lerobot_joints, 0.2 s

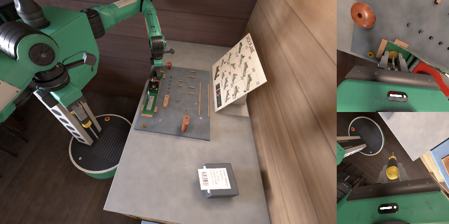R joints 117 60 -78 127 -56 108 4, 375 -255 335, 0 1 -100, 94 -35 -1, 28. L joints 94 74 -109 133 79 -78 -95, 407 330 33, 3 1 -100, 42 -91 0, 25. Torso joints 614. Base. Camera 694 -435 716, -15 57 -81, 95 31 4
{"right_j1.pos": 116.9, "right_j2.pos": 60.1, "right_j3.pos": -77.9, "right_j4.pos": 127.0, "right_j5.pos": -56.2, "right_j6.pos": 108.0, "right_j7.pos": 4.5, "right_grip.pos": 26, "left_j1.pos": 94.5, "left_j2.pos": 74.1, "left_j3.pos": -108.6, "left_j4.pos": 133.0, "left_j5.pos": 79.4, "left_j6.pos": -78.4, "left_j7.pos": -95.5, "left_grip.pos": 23, "t1.pos": 614.2, "forward.pos": 0.0, "left.pos": 0.0, "turn_left.pos": 0.0}

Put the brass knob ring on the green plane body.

{"right_j1.pos": 116.9, "right_j2.pos": 60.1, "right_j3.pos": -77.9, "right_j4.pos": 127.0, "right_j5.pos": -56.2, "right_j6.pos": 108.0, "right_j7.pos": 4.5, "right_grip.pos": 0, "left_j1.pos": 94.5, "left_j2.pos": 74.1, "left_j3.pos": -108.6, "left_j4.pos": 133.0, "left_j5.pos": 79.4, "left_j6.pos": -78.4, "left_j7.pos": -95.5, "left_grip.pos": 37, "t1.pos": 614.2, "forward.pos": 0.1, "left.pos": 0.0, "turn_left.pos": 0.0}
